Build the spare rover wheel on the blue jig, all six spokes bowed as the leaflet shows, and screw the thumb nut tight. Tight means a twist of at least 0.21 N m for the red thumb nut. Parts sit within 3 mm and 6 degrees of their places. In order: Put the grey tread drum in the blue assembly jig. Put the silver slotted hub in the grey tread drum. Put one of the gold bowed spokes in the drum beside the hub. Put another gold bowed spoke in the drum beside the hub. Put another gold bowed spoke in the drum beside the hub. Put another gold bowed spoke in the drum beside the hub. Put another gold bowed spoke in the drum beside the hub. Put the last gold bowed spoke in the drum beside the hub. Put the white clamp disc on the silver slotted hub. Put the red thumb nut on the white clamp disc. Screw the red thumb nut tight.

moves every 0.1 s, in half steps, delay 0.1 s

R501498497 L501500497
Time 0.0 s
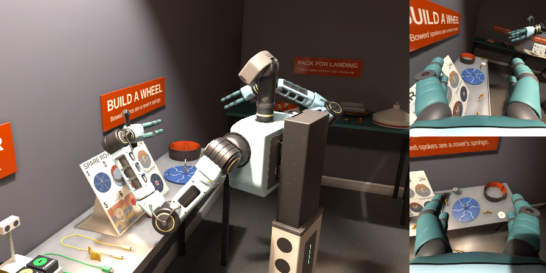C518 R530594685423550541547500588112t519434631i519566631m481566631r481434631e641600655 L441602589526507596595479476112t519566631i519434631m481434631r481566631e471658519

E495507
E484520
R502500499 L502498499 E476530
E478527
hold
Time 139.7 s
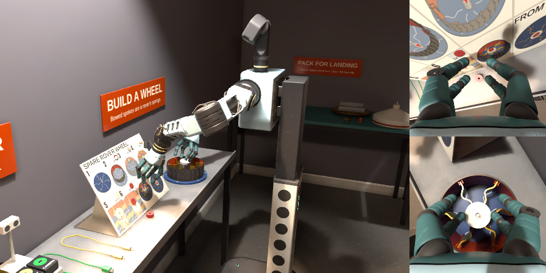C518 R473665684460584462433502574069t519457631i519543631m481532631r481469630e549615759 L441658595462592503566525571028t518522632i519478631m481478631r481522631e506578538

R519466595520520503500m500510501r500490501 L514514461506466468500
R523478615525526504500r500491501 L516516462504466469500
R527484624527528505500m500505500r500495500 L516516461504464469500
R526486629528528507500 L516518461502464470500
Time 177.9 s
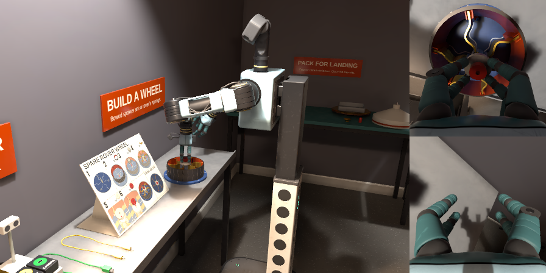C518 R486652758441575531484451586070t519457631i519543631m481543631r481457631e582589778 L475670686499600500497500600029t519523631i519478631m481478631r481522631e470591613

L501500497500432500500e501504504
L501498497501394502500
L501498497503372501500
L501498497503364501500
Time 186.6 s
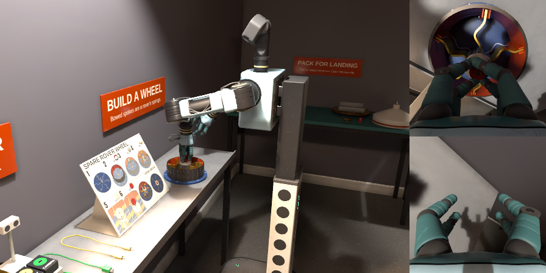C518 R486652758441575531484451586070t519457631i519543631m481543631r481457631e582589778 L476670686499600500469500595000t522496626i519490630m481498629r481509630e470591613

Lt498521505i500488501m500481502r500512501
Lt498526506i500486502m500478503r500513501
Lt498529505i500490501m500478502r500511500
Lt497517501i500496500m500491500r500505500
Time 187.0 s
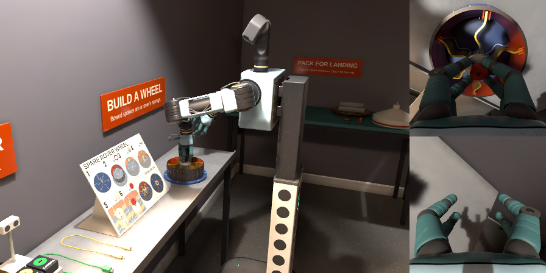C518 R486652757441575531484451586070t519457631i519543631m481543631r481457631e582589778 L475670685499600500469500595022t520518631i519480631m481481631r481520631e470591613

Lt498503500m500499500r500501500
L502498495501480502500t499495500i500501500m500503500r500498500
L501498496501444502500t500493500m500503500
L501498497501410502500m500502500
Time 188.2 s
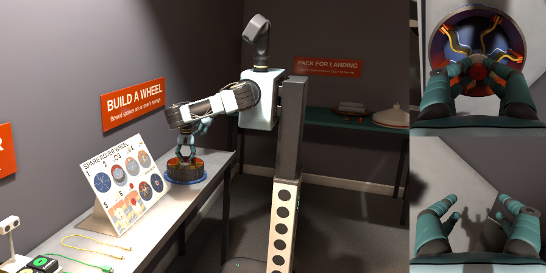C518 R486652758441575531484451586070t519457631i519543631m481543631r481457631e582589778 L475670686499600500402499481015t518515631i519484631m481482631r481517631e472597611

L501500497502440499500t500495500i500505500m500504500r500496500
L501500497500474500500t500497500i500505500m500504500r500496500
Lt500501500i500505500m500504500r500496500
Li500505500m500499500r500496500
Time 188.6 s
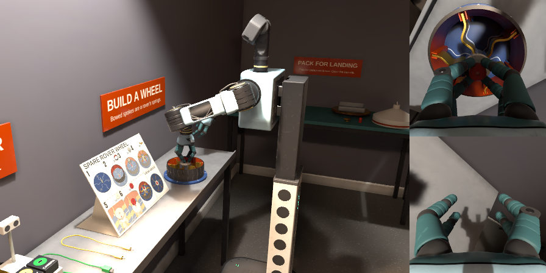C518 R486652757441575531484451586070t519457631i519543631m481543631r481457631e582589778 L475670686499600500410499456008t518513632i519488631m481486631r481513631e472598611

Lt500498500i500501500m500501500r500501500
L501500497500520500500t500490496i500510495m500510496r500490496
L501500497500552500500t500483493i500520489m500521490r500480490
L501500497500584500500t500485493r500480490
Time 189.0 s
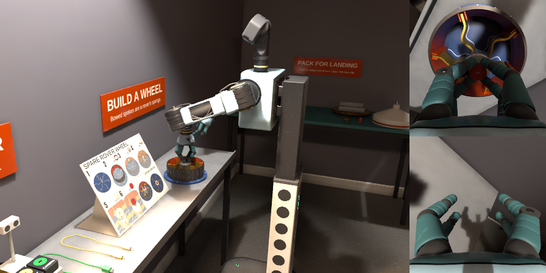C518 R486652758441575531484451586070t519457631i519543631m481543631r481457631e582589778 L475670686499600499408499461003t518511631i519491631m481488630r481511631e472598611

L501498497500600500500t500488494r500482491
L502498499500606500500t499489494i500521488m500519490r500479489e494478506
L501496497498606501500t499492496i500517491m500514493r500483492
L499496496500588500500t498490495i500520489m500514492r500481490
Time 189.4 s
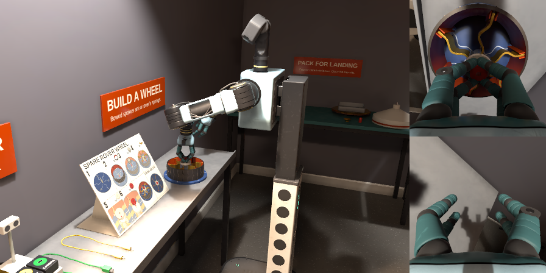C518 R486652758441575531484451586070t519457631i519543631m481543631r481457631e582589778 L476670686499600499401499517000t520505628i519493630m481497627r481508629e472596612

L499496496500556500500t498490495i500523487m500514491r500478488
Lt498491495i500526485m500514491r500475486
Lt498495497
hold
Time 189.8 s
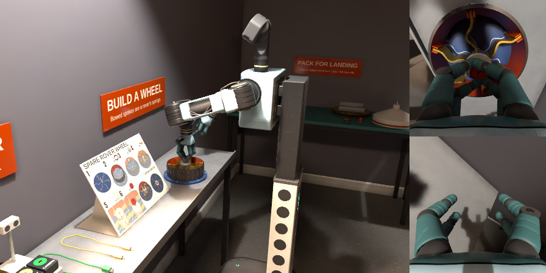C518 R486652758441575531484451586070t519457631i519543631m481543631r481457631e582589778 L476670686499600499412499547000t520497625i519491631m481503624r481510630e471594612

Li500528483
L499498496500506500500t498507506i500499500m500492507r500501500
L499500496500528500500i500501500
L499500496500550500500t498509505i500506498m500492505r500496499
L499502496500546500500t498502500i500519491m500501499r500484493
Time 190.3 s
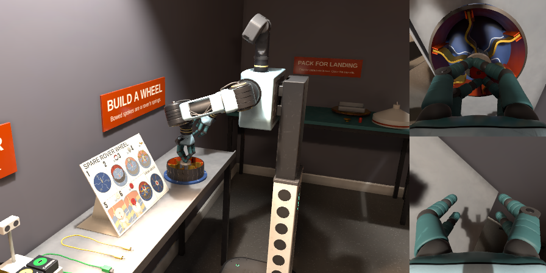C518 R486652758441574531484451586070t519457631i519543631m481543631r481457631e582589778 L476670686499600500414499551000t520497627i519487632m481504626r481512631e471594612

L499502496500530500500t498497497i500529484m500509493r500473486
Lt498496497i500532481m500511492r500470483
Lt498495497i500533481m500512492r500469482
hold
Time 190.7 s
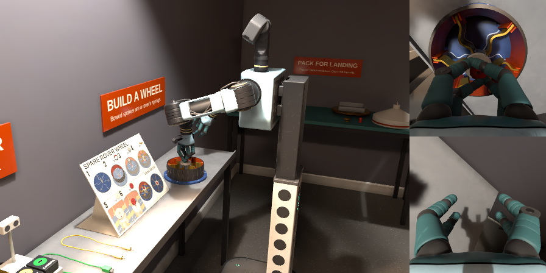C518 R486652758441575531484451586070t519457631i519543631m481543631r481457631e581589778 L476670686499600500426499567000t521495625i519488632m481506624r481513632e471593612

hold
Lt499498499i500529484m500508495r500472485
Lt499509503i500514492m500495501r500485493
Lt499522506i500497498m500478506r500502498
Lt499526506i500489499m500472507r500508499
Lt499528507i500489500m500467508
Lt498533508m500463509
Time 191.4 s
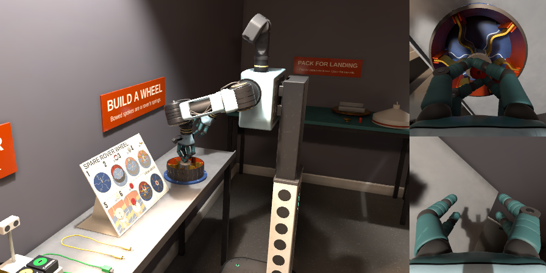C518 R486652758441574531484451586070t519457631i519543631m481543631r481457631e581589778 L476670686499600500426499567000t521499624i519486630m481504623r481516631e471593612

Lt498534507m500461508
Lt497534506i500499500m500462506
Lt498503501m500494501
Lt499490500m500509500
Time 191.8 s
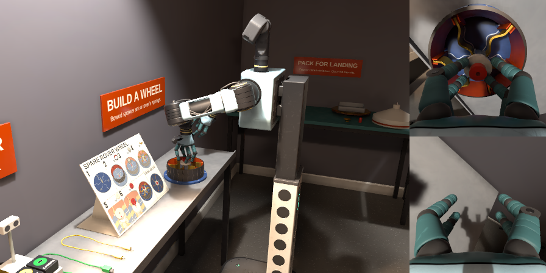C518 R486652758441575531484451586070t519457631i519543631m481543631r481457631e581589778 L475670686499600500427500568039t519533631i519478631m481467631r481521631e471593612

Lt500487500m500514500r500501501
hold
Lt500496499
hold
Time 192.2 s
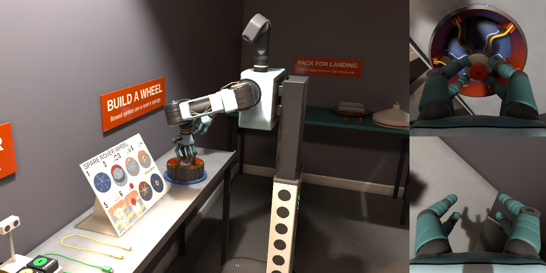C518 R486652758441574531484451586070t519457631i519543631m481543631r481457631e582589778 L475670685499600500427499568029t518524632i519478631m481476632r481522631e471593612

hold
hold
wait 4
L501490497
L501472497
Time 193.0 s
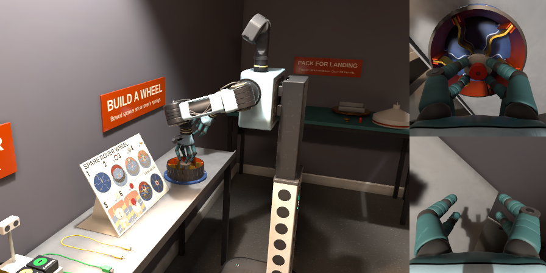C518 R486652758441575531484451586070t519457631i519543631m481543631r481457631e582589778 L475670686499600500427499568027t518522631i519478631m481477631r481522631e471593612

L495452485505500502500
L484440461512500509500
L471438430522500515500
L462442403531500521500
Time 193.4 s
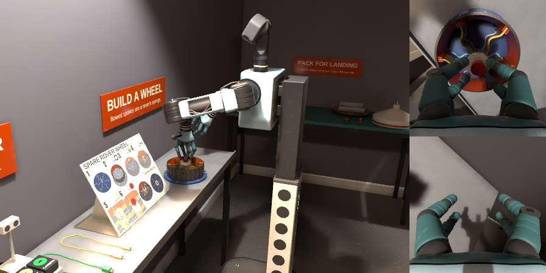C518 R486652758441575531484451586070t519457631i519543631m481543631r481457631e582589778 L474664684497600502427496568027t518522631i519478631m481477631r481522631e469590608

L456448386536500523500
L454450382538500525500e535464318
L458458394534500524500
L469466418528500518500
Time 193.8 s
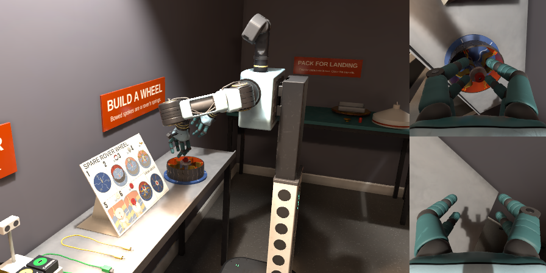C518 R486652757441574531484451586070t519457631i519543631m481543631r481457631e582589778 L467654667484596522429474565027t518522631i519478631m481477631r481522631e470585580

L481478445517500513500
L490488472
hold
hold
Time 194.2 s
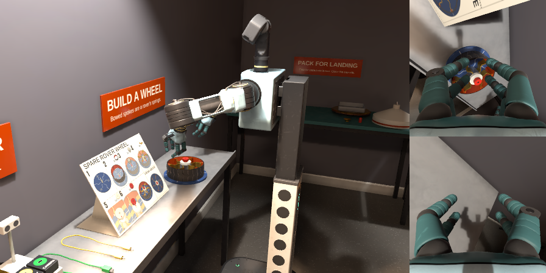C518 R486652757441574531484451586070t519457631i519543631m481543631r481457631e582589778 L462649656476591534432459560027t518522631i519478631m481477631r481522631e478581563

hold
hold
hold
hold
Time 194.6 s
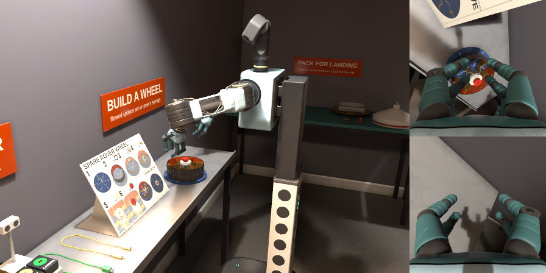C518 R486652757441575531484451586070t519457631i519543631m481543631r481457631e582589778 L462649656475591534432459560027t518522631i519478631m481477631r481522631e478581563

hold
hold
hold
hold
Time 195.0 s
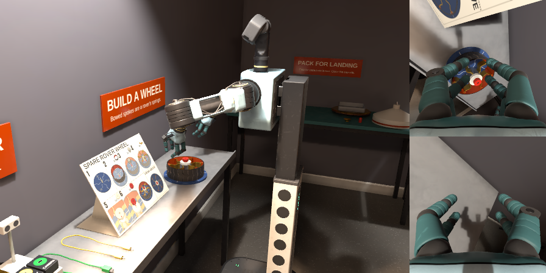C518 R486652757441575531484451586070t519457631i519543631m481543631r481457631e582589778 L462649656475591534432459560027t518522631i519478631m481477631r481522631e478581563

hold
hold
hold
hold
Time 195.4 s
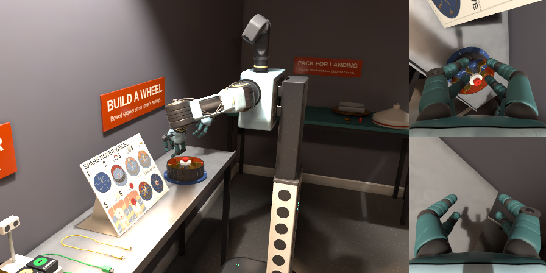C518 R486652757441575531484451586070t519457631i519543631m481543631r481457631e582589778 L462649656475591534432459560027t518522631i519478631m481477631r481522631e478581563

done
